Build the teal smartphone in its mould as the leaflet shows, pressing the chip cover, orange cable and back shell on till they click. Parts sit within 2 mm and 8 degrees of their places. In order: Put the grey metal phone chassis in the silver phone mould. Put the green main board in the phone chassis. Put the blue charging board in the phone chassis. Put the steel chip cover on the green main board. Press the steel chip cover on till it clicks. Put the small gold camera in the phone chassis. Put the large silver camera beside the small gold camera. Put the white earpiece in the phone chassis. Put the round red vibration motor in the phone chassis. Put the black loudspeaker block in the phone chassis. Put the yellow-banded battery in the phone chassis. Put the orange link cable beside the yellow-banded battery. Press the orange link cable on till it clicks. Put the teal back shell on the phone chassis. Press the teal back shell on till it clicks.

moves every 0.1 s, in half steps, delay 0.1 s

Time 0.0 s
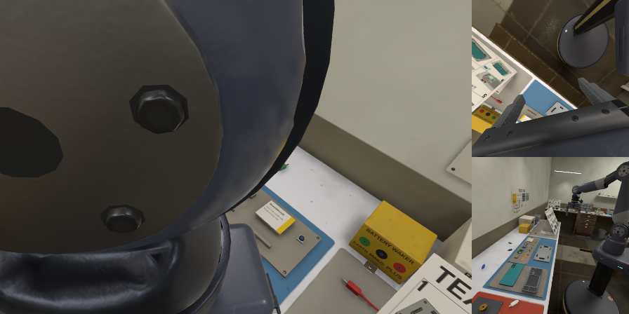C541 R492566265500600500402500479110e414477253

hold
R498500501 B503495500
B510484500
B519472500
B524465500
B523466500
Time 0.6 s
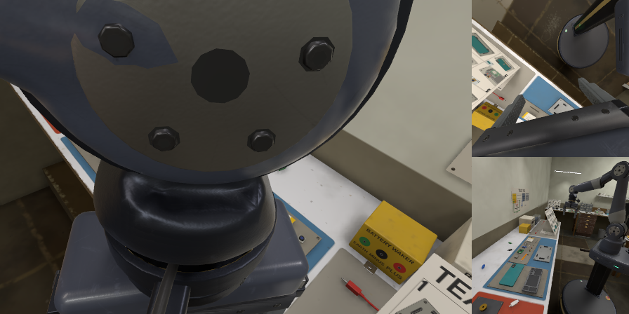C541 R500567274500600501402500479110e423477262

B516475500
B507488500
hold
hold
hold
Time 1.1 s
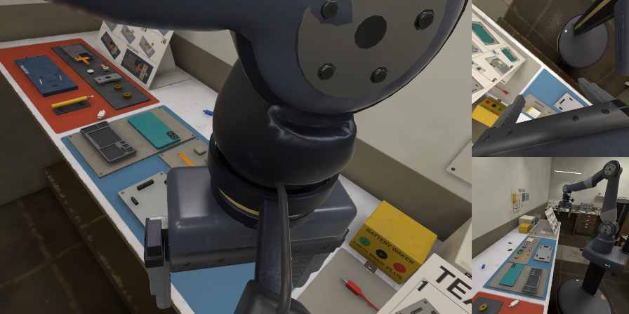C541 R506566279500600500402500479110e428477268

hold
hold
hold
R491498515500498500500
R480498530
R470498549500496500500
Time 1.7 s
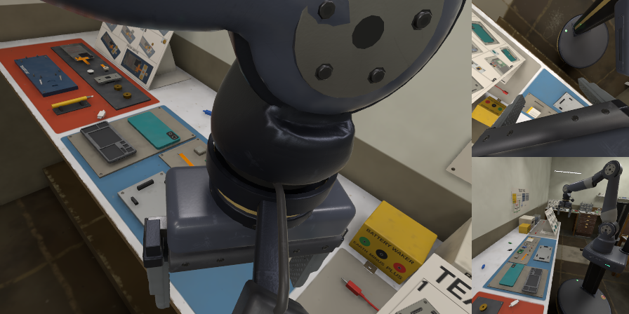C541 R505566281500600501402500478110e427477268

R461496561500494500500
R452494575500492500500
R446494587500490500500
R444496591500490500500
R444496591500490500500
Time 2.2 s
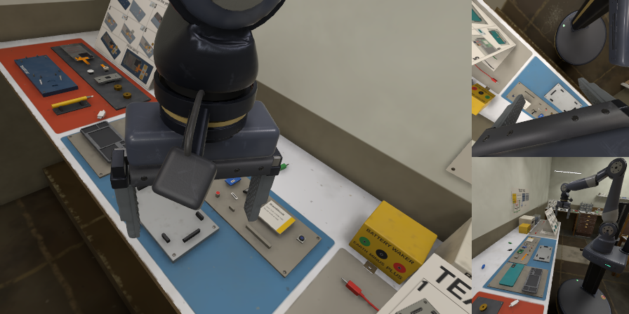C541 R493565300500600500404500472110e419476271

R443496590501490502500
R444496591501490502500
R444496591503490500500
R444496591503490500500
R444496591500490500500
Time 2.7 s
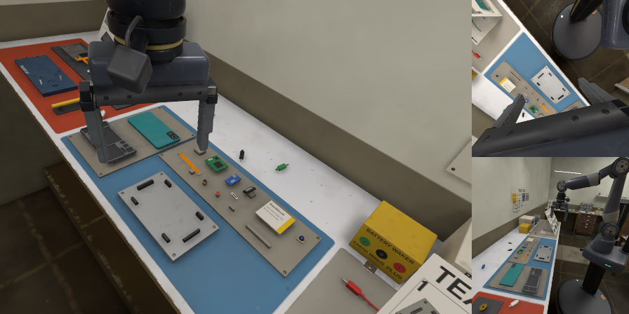C541 R477564324500600500407500463110e417476274

R444498591500490500500
R444500594501490502500
R444502591501490502500
R446502590501490502500
R444504591501490502500
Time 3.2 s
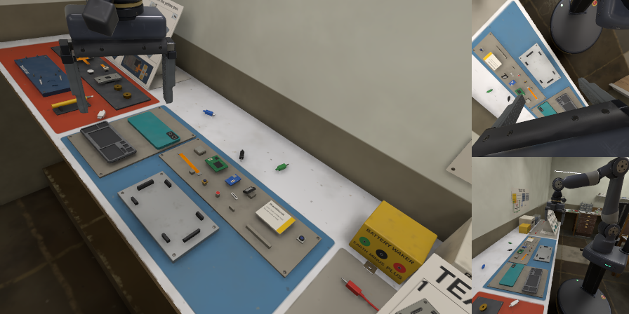C541 R461564349500600500411500455110e418477284

R444508591501490502500
R444510591502490499500
R446514590502490499500
R446520590501490502500
R448530586501490502500
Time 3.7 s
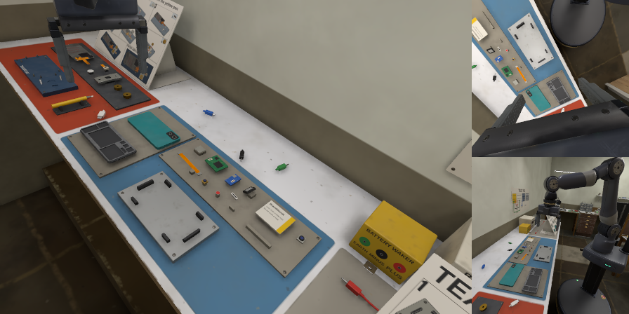C541 R446567373501600499416500446110e418483300

R451540581501490502500
R454556574503490500500
R462570565503490500500
R468582550500490500500
R477594538500490500500
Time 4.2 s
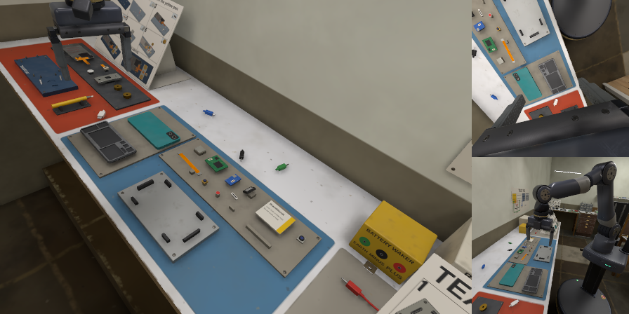C541 R434579392500600500420500439110e417490315

R486600524503490500500
R491602515503490500500
R495598506500492500500
R497592502500492500500
R500574500501492502500
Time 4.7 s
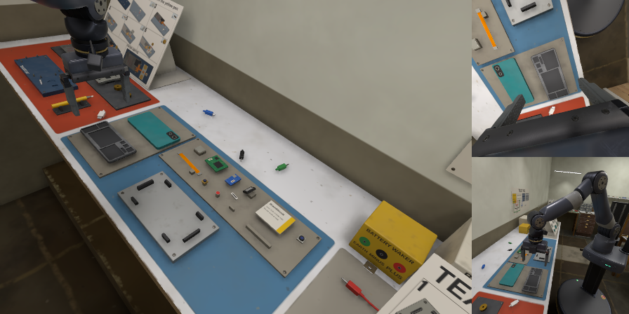C541 R430609399500600499427500432110e418504331

R500556497
R500536497502498499500
R499522498502498499500
R499510498
hold
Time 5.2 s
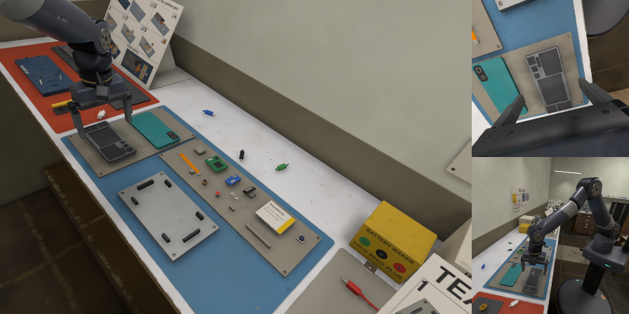C541 R429621399500600500429500429110e419509335

hold
R502498499
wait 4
R500498497
hold
R500498497
hold
hold
R499508498500500500475
R496518501
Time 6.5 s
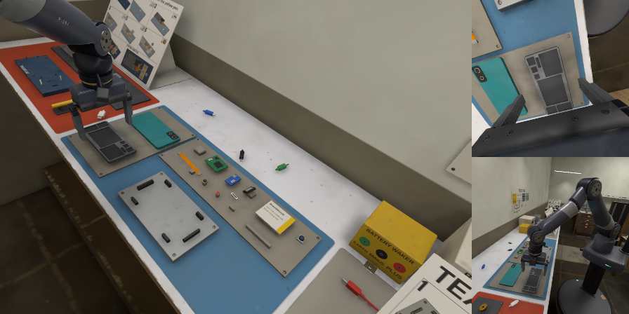C541 R430621399500600500429500429110e419509335

R494524502
R494526502
R496526501
R496524501
R498518501
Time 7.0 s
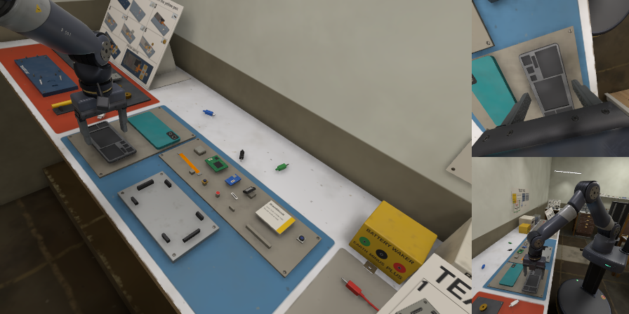C541 R428628400500600500429500429085e418513338

R500512500
hold
R499502498
R499500498500500500489
hold
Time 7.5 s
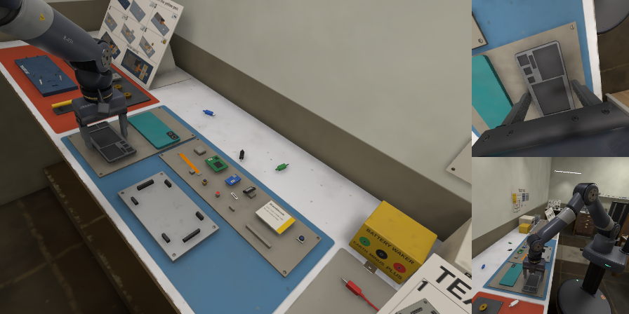C541 R428631400500600500429500429084e418515339

hold
hold
hold
R502498499500500500495
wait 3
R500490497
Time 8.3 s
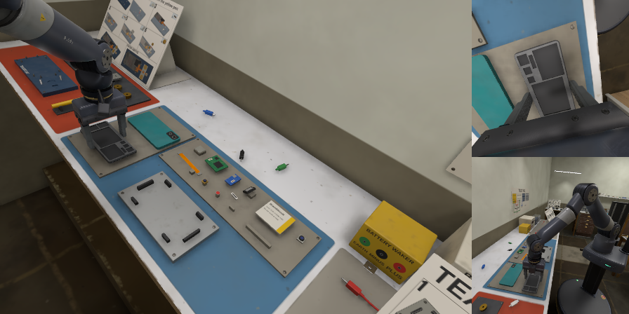C541 R428631400500600500429500429077e419515339

R500482497
R505474491
R512470483
R528470468
R543476451
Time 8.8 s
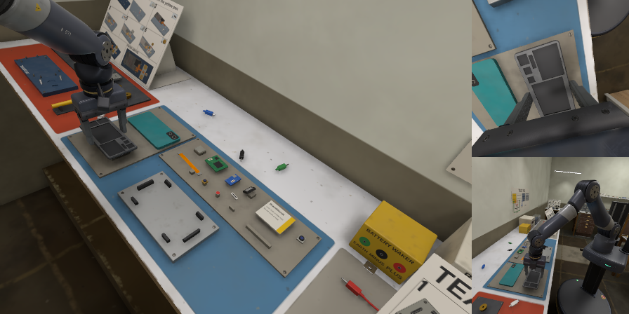C541 R431625396500600500429500429077e420509335

R558480438
R565486427
R568490425
R568494422
R570496421
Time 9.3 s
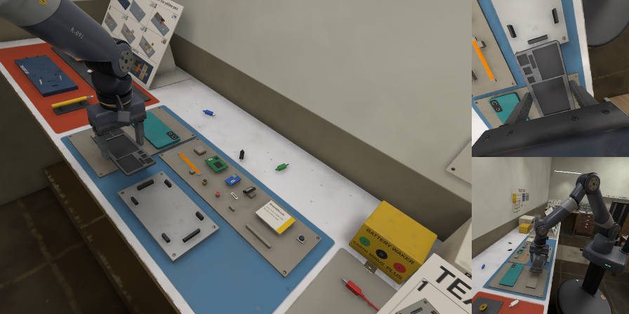C541 R449622378500600500429500429077e429501324

R571498422
R570500423
R567504423
R563506428
R558510435
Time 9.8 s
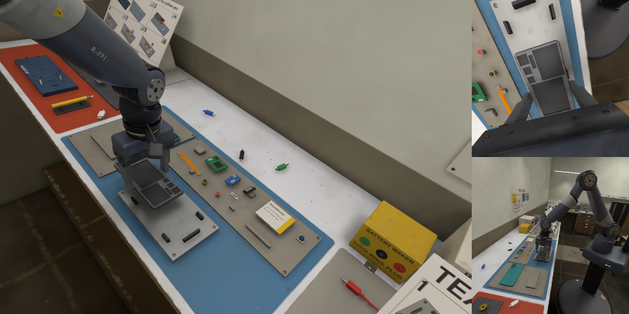C541 R468623358500600500429500429077e439497315

R548516445
R535520460498502501500
R520518477
R510514490
R502508496
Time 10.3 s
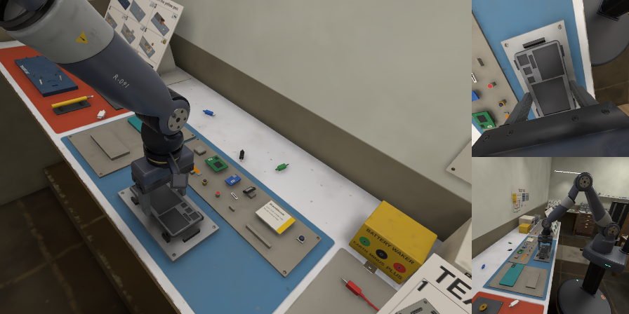C541 R476627349499600500429499430077e446499312

R499504498
hold
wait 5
R498498501
hold
hold
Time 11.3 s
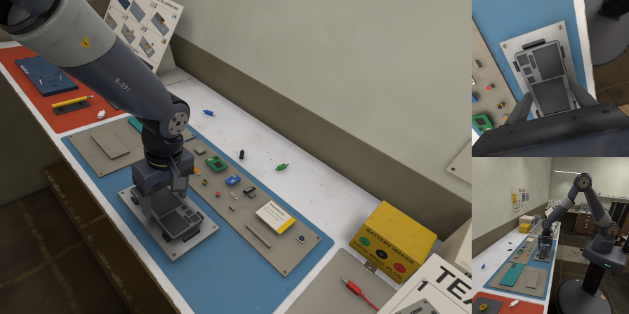C541 R476628349499600500429499430077e446500312

hold
R502508499500500497500
R504516499
R504514499
R502510499
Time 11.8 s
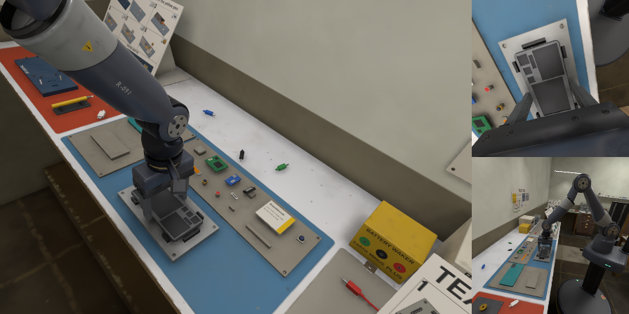C541 R477631349501600500429500430077e447501314

R499506498
R499504498
R499502498
hold
hold
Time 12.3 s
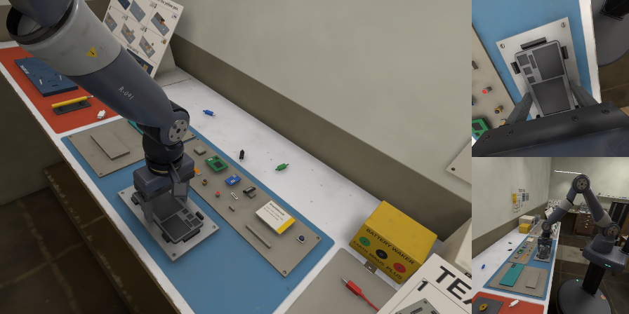C541 R477632349501600500429500430077e448502314

R500500500500500500510
R500500500500500500506
R499500498
hold
R499496498
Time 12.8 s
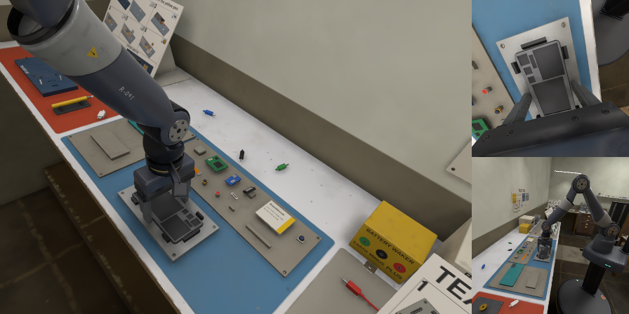C541 R477632349500600500428500430083e448502314

R499488498
R501478502
R503470508500502500500
R512466521500502500464
R522468541500504500500
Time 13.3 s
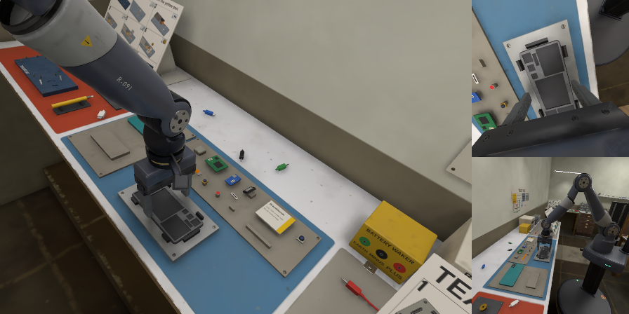C541 R478626351500600500428500431081e446499312

R536474563
R544484580500504500500
R549492589500506500500
R548496592500506500500
R549498589502506499500
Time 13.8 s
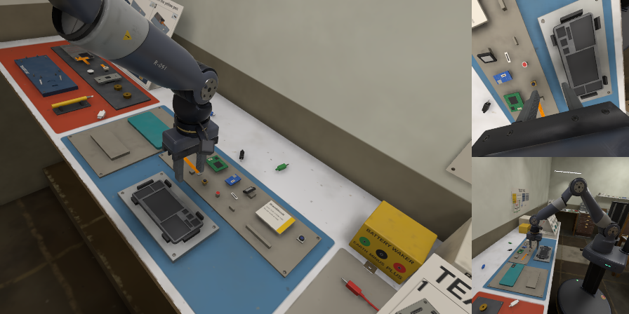C541 R489622373500600499425499434047e450510321

R546502583502506499500
R541506572
R531510557502504499500
R521512540
R513512523
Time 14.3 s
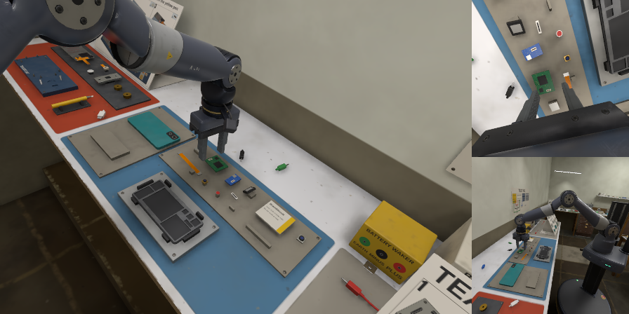C541 R499624390500600499422500437047e455526330

R506508511
hold
hold
R499500498
hold
R499498498
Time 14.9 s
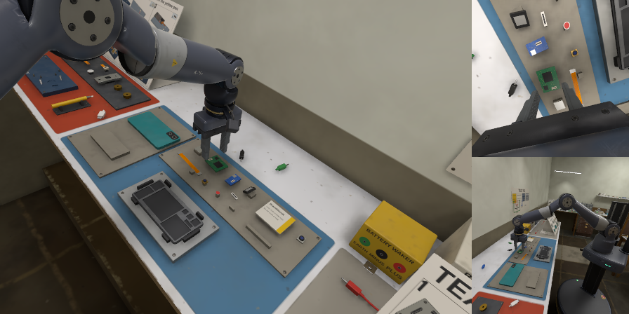C541 R500625392501600500422500437047e455528331

hold
hold
R499506498501502502500
R497516500
R497518500
R497516500
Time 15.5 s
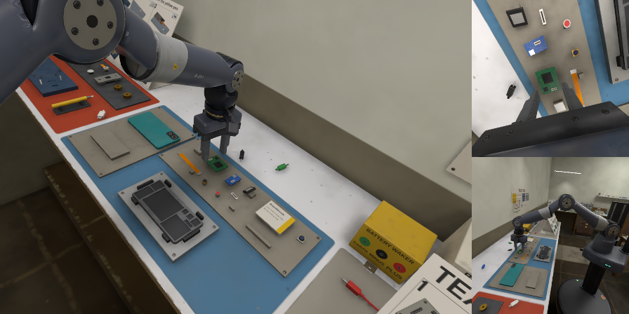C541 R500628392500600500422500438047e456530332

R499512498
R499510498
hold
hold
R499498498500500500489
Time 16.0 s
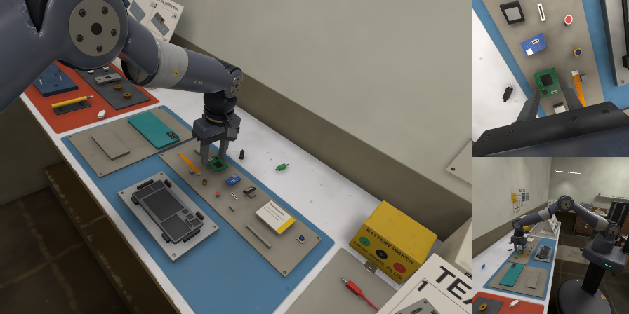C541 R499631392500600500422500438047e456531332

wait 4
R499498498500500500495
hold
hold
R499492498
R498482497
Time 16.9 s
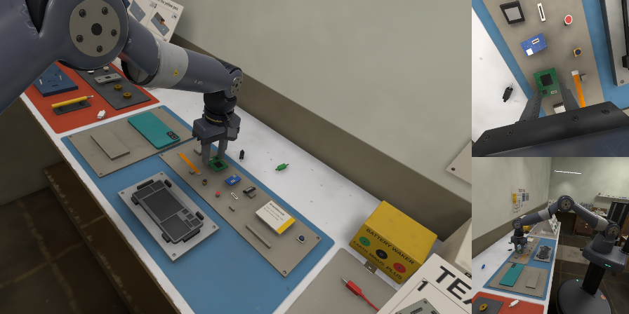C541 R499630392500600500422500438039e456531332

R495474491
R494470482502498499500
R487470464
R480474445501496502500
R471482426501496502500
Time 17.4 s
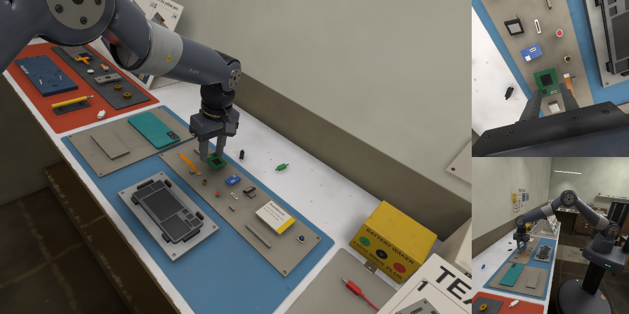C541 R497623385500600501423501436039e454520327

R467486412503496500500
R465490406503496500500
R462494405501494502500
R463500407501494502500
R465502409503494500500
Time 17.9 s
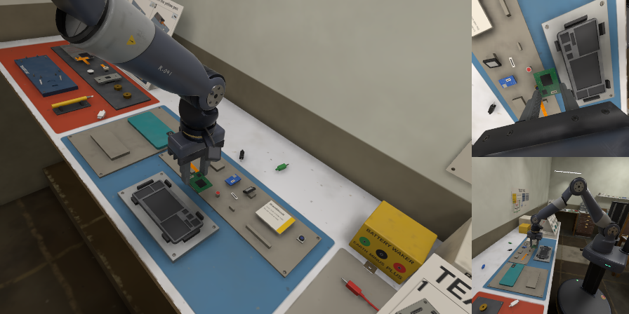C541 R488622361499600504426502433039e450503314

R467504412503496500500
R469508420501496502500
R477514437501496502500
R482518453
R489518473
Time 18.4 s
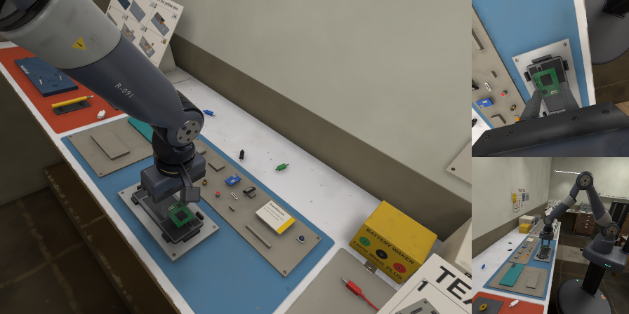C541 R481625342499600506428503430039e449496305

R496516488
R499510496500498500500
hold
hold
R498508501
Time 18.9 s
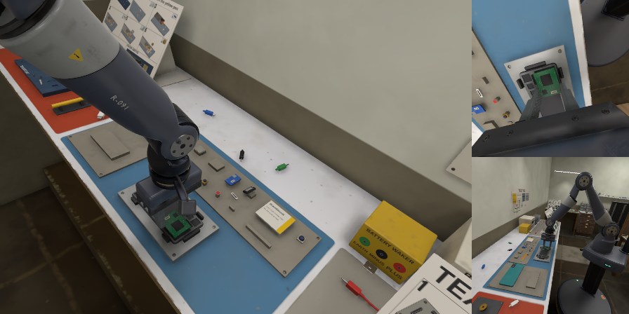C541 R481627340499600506429503430039e450497306

R498516501499500498500
R500512500
hold
R501500494
R500500490
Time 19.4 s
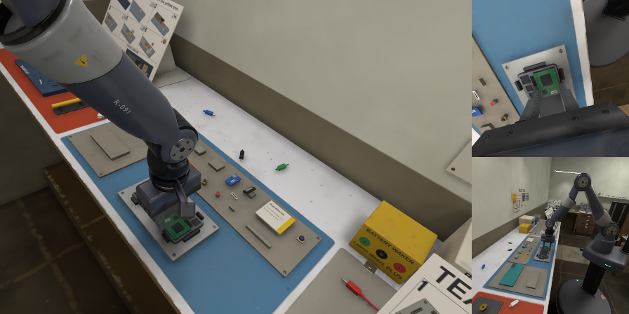C541 R481630340499600505429503430039e451499307

R499500493496500501500
R499502498491500502500
hold
R499500498497500500500
hold
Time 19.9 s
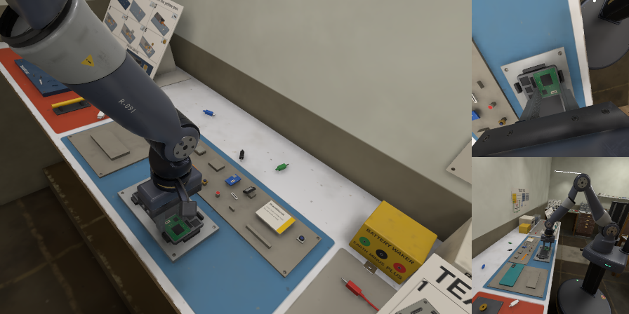C541 R481630340499600502429500430039e451499308

hold
R499500498500500500510
R499500498500500500504
R499498498
R499492498
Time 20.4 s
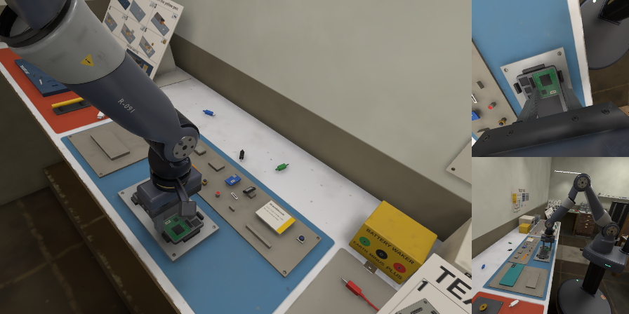C541 R481630339499600501429500430043e451499308

R500484500
R504476505500510500500
R511472511500522500486
R521474524500536500500
R535478539499548498500
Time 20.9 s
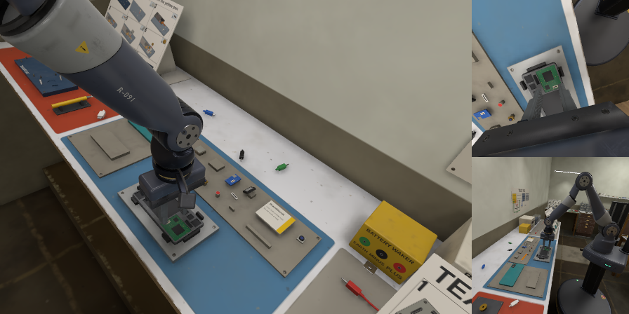C541 R484624342499600502419500442029e449497306

R549484553497560500500
R559488563500570500500
R561494566500574500500
R561496566500576500500
R561498566500576500500
